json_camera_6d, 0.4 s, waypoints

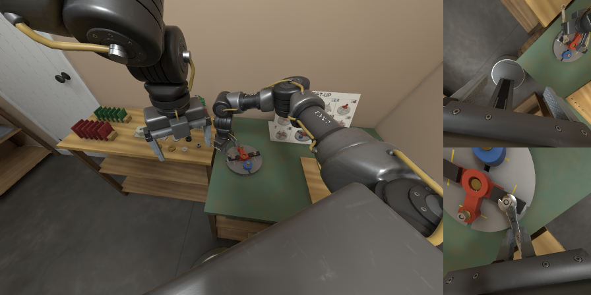R 14 18 791, 2 63 77, -59 63 -50, 13. L -93 1 376, 0 66 76, 92 -30 26, 110. Base. Camera 673, 0 -65 -76
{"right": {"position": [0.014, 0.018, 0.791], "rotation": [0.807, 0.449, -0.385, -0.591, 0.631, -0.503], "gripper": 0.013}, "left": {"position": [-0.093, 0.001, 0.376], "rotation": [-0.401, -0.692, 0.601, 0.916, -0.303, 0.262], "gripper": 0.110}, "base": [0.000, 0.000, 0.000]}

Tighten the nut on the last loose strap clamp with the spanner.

{"right": {"position": [0.017, 0.014, 0.793], "rotation": [0.758, 0.494, -0.425, -0.652, 0.595, -0.471], "gripper": 0.000}, "left": {"position": [-0.092, 0.000, 0.376], "rotation": [-0.401, -0.692, 0.601, 0.916, -0.303, 0.262], "gripper": 0.110}, "base": [0.000, 0.000, 0.000]}
